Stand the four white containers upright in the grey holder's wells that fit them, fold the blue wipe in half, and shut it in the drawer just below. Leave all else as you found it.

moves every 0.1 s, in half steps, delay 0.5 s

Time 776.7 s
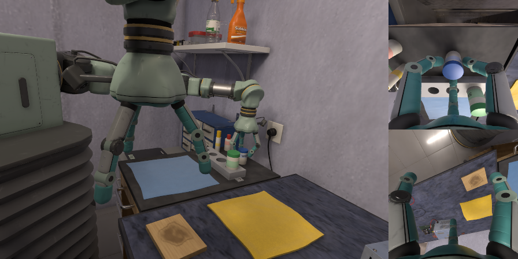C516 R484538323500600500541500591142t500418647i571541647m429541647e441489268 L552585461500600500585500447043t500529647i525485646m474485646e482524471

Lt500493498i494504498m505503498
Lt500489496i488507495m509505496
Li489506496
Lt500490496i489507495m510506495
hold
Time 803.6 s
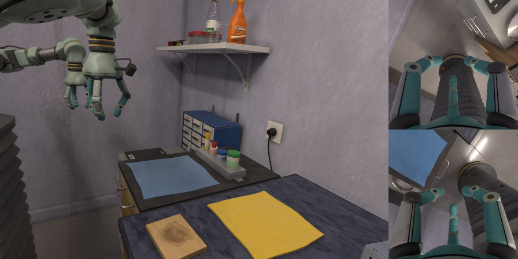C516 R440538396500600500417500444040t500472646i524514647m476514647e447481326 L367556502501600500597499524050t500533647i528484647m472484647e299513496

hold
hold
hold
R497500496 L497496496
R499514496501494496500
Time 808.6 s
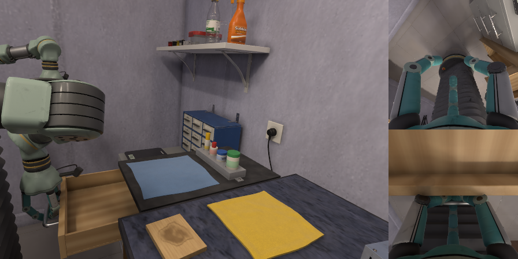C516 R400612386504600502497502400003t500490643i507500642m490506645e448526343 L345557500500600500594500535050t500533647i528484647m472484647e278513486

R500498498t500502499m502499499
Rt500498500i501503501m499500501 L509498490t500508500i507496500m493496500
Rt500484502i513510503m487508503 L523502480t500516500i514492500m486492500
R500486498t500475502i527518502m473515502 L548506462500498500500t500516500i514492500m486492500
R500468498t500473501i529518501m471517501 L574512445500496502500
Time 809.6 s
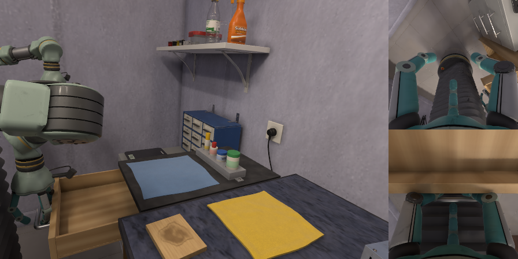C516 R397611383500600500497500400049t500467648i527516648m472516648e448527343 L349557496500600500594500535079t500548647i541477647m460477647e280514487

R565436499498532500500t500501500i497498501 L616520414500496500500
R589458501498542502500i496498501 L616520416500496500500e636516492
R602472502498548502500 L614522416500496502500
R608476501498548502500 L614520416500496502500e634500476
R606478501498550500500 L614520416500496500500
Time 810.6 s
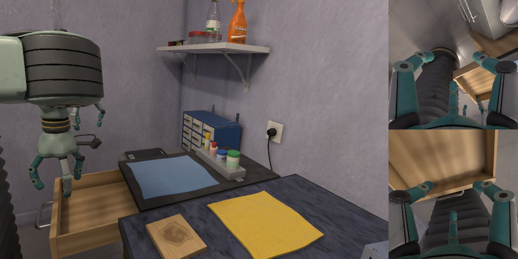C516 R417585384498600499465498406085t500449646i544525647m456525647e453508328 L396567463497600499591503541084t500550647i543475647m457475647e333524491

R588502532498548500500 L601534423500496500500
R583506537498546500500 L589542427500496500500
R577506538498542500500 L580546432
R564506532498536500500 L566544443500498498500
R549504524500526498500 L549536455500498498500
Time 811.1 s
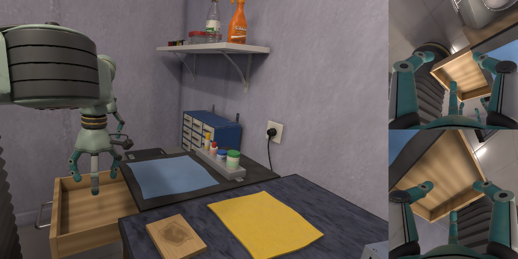C516 R439582387497600498434496425085t500449646i544525647m456525647e455507321 L421573446496600498590504544084t500550647i543475647m457475647e360525481

R531502515500518498500 L530524471e531504467
L514510486e519498481
hold
hold
hold
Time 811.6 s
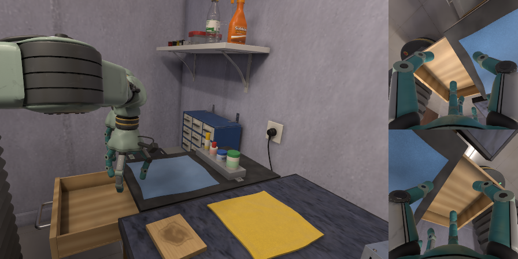C516 R455584394495600497415494448085t500449646i544525647m456525647e454510326 L439582432495600498589506546084t500550647i543475647m457475647e378530466

hold
hold
R498496500
L496498501
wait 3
R500514500 L498512498
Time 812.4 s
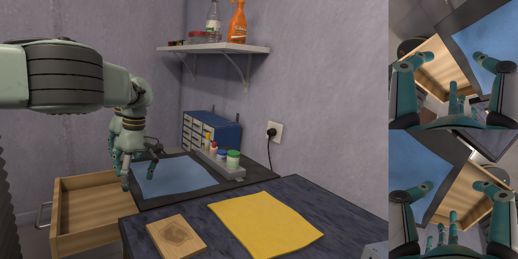C516 R458584396495600497412495453085t500449646i544525647m456525647e453510328 L442584430496600498588505547084t500550647i543475647m457475647e381530462

R502528502 L500528498
R502538502 L500536498
R502532502 L500532500
R500526500 L498526500
R500522498 L498522498
R498514498 L498514498
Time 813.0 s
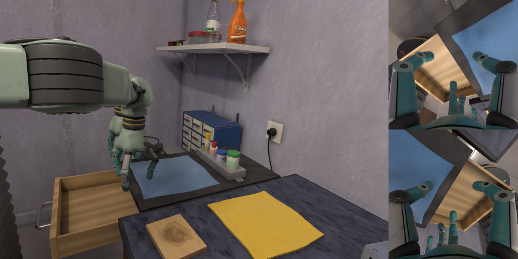C516 R458584396495600497412495453085t500449646i544525647m456525647e453511329 L441585430496600498588505547084t500550647i543475647m457475647e381530462

L498506498
hold
hold
R498500498 L498500498
R498502498 L498502498
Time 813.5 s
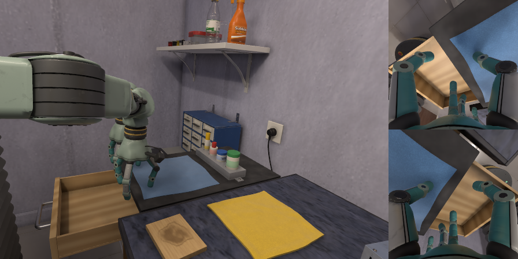C516 R459592396495600497412495453085t500449646i544525647m456525647e453515330 L442592430496600498588505547084t500550647i543475647m457475647e381535461

hold
R498502498 L498502498
hold
L498502500500500502500
Rt500501501
hold
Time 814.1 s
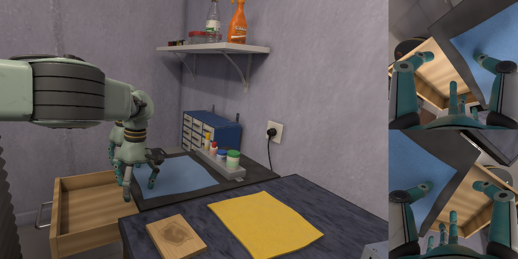C516 R459593396496600498412495453085t500449646i544525647m456525647e453516330 L441593430496600498588505547084t500550647i543475647m457475647e381536461

hold
R489502494 L489500494
R480502487 L478500487
R471502483t500501500 L469500483
R466502477 L464502480
R464502478 L464502478t500496500
R464502478t500506499 L462502478
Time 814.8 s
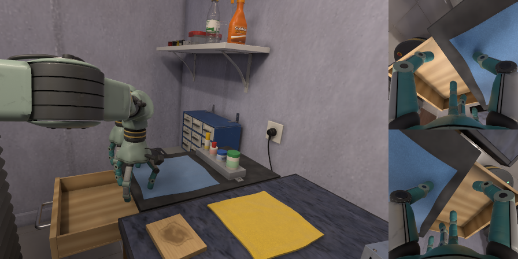C516 R459593396496600498412496453085t500450647i544525647m456525647e453516330 L442593430496600498588504547084t500550647i543475647m457475647e381536461

R466502479 L464502480t500495500
R470502481t500506499 L469500483t500495500
R479500485t500505500 L478500487t500494500
hold
Lt500495500
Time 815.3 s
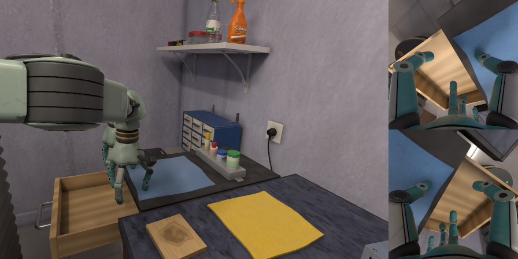C516 R454593393497600498412496453087t500446647i544525647m456525647e454516326 L436593427496600498588504547086t500554647i543475647m457475647e379537463

Rt500504500
hold
hold
R496492499501500496500 L496494499501500496500
R494486499505500491500 L493488497505500491500
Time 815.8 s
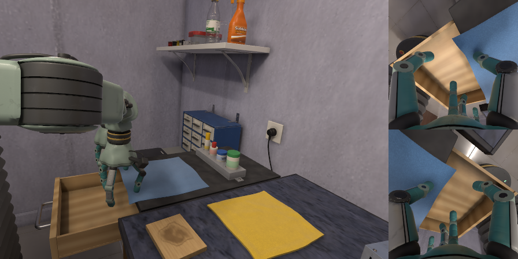C516 R450593391496600498412496453085t500450646i544525647m456525647e454516324 L432593424496600498588504547084t500551647i543475647m457475647e377538464

R496488499509500482500 L496490499509500482500e492490511
R500496500512500476500t500498500 L500496500513500478500t500501500e490486514
R502508500516500471500t500497500 L502506502516500471500t500503500e488486516
R504514499517500469500t500497500 L503512504517500469500e486490516
R502516502519500467500t500498500 L503516504518500465500t500502500e485494517
R502516502518500465500 L502516502518500465500e488490514
R502516502520500464500 L502516502518500465500e493488509
R502516502518500465500 L502516502518500465500e497486507
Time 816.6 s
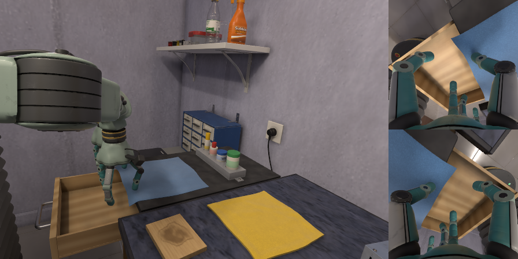C516 R450592391504600502412505453082t500453646i544525647m456525647e455514322 L432592424504600502588495547082t500547647i543475647m457475647e375536466

R502516502519500467500 L502516502518502465500e506472501
R502516502517500467500 L504516501517502467500e525432492
R503514504517500469500e496494523 L507512503515502469500e547388476
R505512505516500473500e489442559 L509508507514500473500e565358449
R516506510511498480500e486422565 L515504516509498482500e554382448
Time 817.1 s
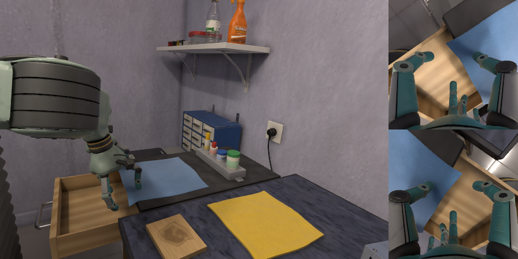C516 R452595391528595514416531455085t500450646i544525647m456525647e455517320 L434595425527595515584469545084t500550647i543475647m457475647e373534469

R529502514e488440549 L524502524507498491500e534430462
R535500517 L531500525e512474486
R535500518 L534500523
R527498514 L527498514
R515498508
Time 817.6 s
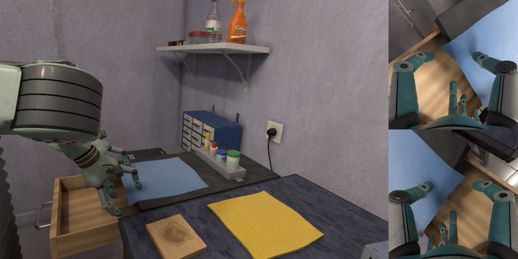C516 R453599393548584526426555461085t500450646i544525647m456525647e455517323 L436599425549584525574445539084t500550647i543475647m457475647e379518466

hold
L500496500
R498496498
hold
hold
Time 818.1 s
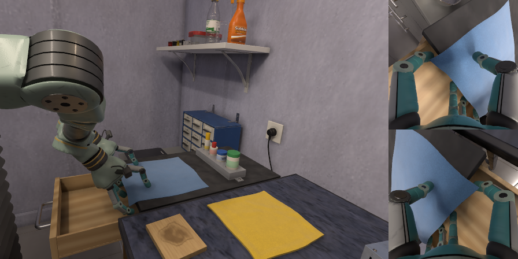C516 R460599396552581528429559462085t500450646i544525647m456525647e453509329 L442599430552581528572441538084t500550647i543475647m457475647e383509462

R498494498t500502500i498499500m501499500 L498496498t500498500i499501500m501501500
R496492499t500505500i496498500m504498500 L496494499t500495500i496502500m504502500
R496490499i496498500 L493490497
R495490497t500505500i496498500m504498500 L493490497t500495500i496502500m504502500
R495490497t500505500i496498500m504498500 L495490497t500495500i496503500m504502500
R495490497t500505500i496498500m504497500 L495490497t500495500i495503500m505503500
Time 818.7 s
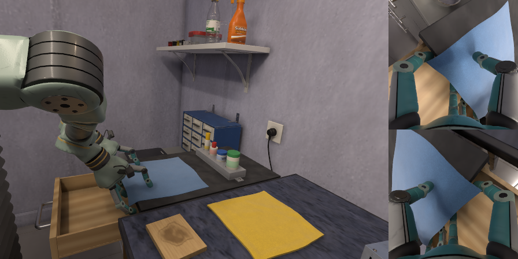C516 R460599396552581528429559462085t500450646i544525647m456525647e453509329 L443599430552581528572441538084t500550647i543475647m457475647e383509462

R496490499t500505500i496497500m504497500 L495490497t500495500
R496490499t500505500i496497500m505497500 L496490499t500495500i495503500m505503500
R495492497t500505500i496497500m505498500 L496490499t500495500i495503500m505503500
R495492497t500505500i495498500m505498500 L496492499t500495500i495503500m505503500
R495494497t500505500i495498500m505497500 L495492497t500495500i495503499m505503500
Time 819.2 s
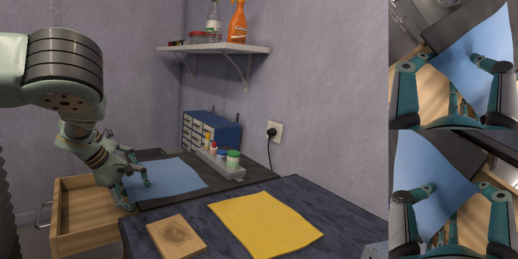C516 R460598396552581528429559462073t500456646i539522647m461523647e453508329 L442598430552581528572441538073t500543647i539477647m461478647e383509462

R495492497t500504500i495498500m505497500 L495492497t500495500i494504499m505503500
R493494497t500504500i495497500m505497500 Lt500495500i494504499m506504499
Rt500504500i496497500m505497500 L495492497t500495500i495504500m506505499
Rt500504500i495497500m505497500 Lt500495500i495504500m506505499
R496498499t500504500i495497500m505497500 L496498499t500495500i495504500
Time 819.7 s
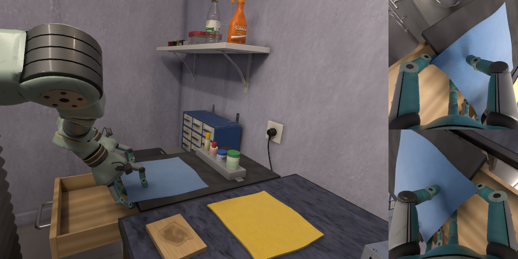C516 R459597396552581528429559462059t500464646i533519647m467519647e453507328 L441597429552581528572441538059t500536647i533480648m468481647e383508462

R495500497t500504500i495497500m505497500 Lt500495500i495504499m505504499
Rt500504500i495497500m505497500 L496500499t500495500i494504499m505504499
R495500497t500504500i495497500m505497500 Lt500495500i494504499
Rt500504501i495497500m505497500 L496500499t500495500m505504500
R495496497t500504501i495497500m505497500 L496498499t500495500i495504500
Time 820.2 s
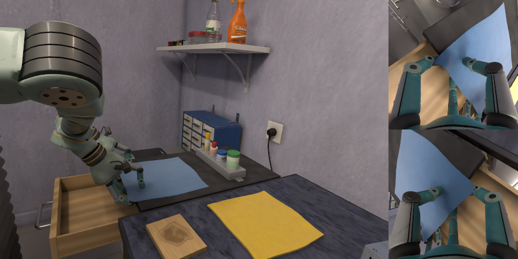C516 R459596395552581528429559462043t500471646i526515647m474515647e453506328 L441596429552581528572441538045t500528647i527483647m473483647e383507462

Rt500505500i495497500m505497500 L496496499t500495500i495504500m504503500
R496494499t500506500i495497500m505497500 L496494499t500495500i495504500m505504500
R496492499t500506499i495497499m505497499 Lt500495500i494504499m505504499
R496492499t500506500i494497499m506496499 L497492496t500495500i494505499m506504499
R495492497t500505500i495497499m506496499 L495492497t500495500i494505499m506504499
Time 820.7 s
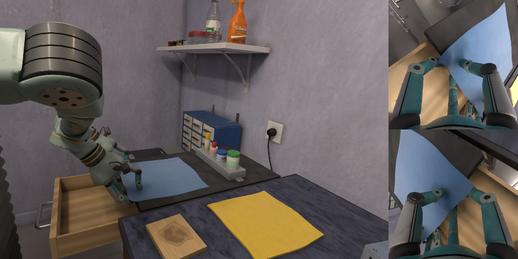C516 R458596395552581528429559462028t500477647i519511647m482511647e453507328 L440596429552581528572441538033t500520647i522486647m478486647e383507462

R495492497t500505500i495497500 L495492497t500494499i494505499
R495492497t500505500i496497500m505497500 L496492499t500494500i494505499m505504500
R495492497t500506500i496497500m505497500 L496492499t500494500i494505499m505504500
Rt500506499i495497499m505497499 Lt500494500i494505499m505504500
Rt500507499i495497500m507496499 Lt500493499i494505499m506505499
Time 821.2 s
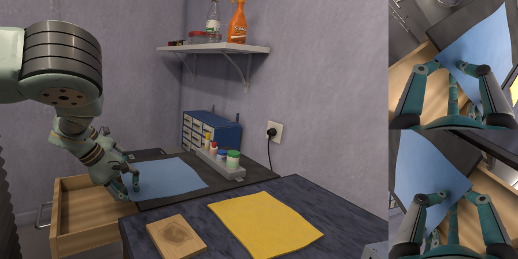C516 R457596395552581528429559462013t500485647i512507647m488507647e453506328 L439596428552581528572441538020t500513647i516489648m483489647e382507462

R498496498t500503498i494496499m507495498 Li494505499m507505499
Rt500504498i497498498m504497498 Lt500497498i493506498m508506498
Rt500516492i483490489m518489488 Li492507498m509506498
Rt500527484i472484476m529483475 L500498500i496504497m510507497
Rt500533477i464479465m537478464 Lt500490495i488508492m512508492
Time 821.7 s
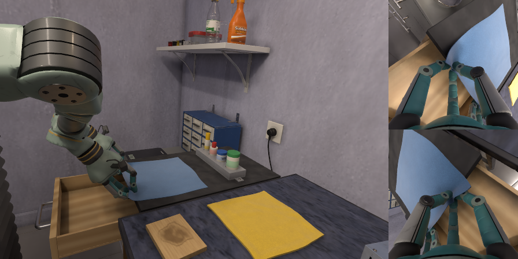C516 R457595394552581528429559462003t500490648i508505648m492505648e453505328 L439595428552581528572441538006t500506648i510492648m489492648e382506462

Rm536478464 Lt500478488i475516481m525516481
Lt500470479i465522468m534522467
Lt500469477i463524464m535524464
hold
Lm533522467
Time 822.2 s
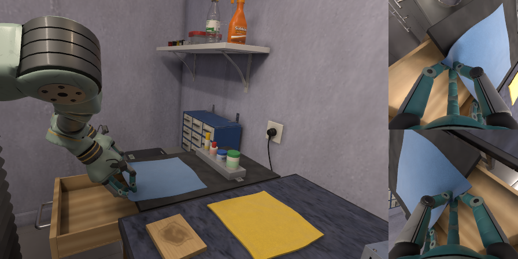C516 R457594394552581528429559462000t500491648i506505648m494505649e453505328 L439594428552581528572441538003t500507648i509494650m492494650e382506462

Lt500470478
hold
hold
hold
hold
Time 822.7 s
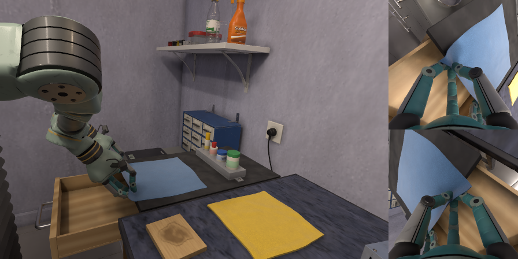C516 R457594394552581528429559462000t500492648i506505648m495505648e453505328 L439594428552581528572441538000t500504647i509493649m497494647e382505462

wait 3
R489494496497500507500 L491494497497500505500
R480490489494500513500 L483490493494500511500
R469484485491500518500 L471484486491500518500
R465480482489500520500 L464480480489500520500e489476508
R456480477488500524500e498474490 L453482475488500524500e489476506
R449482472486502527500 L446484470486500527500e489478508
R440484467484502529500 L440486467484500529500e487484510
R436486466484500529500 L436488466484498529500e489490510
R433490464484500529500 L433490464484498529500e491492508
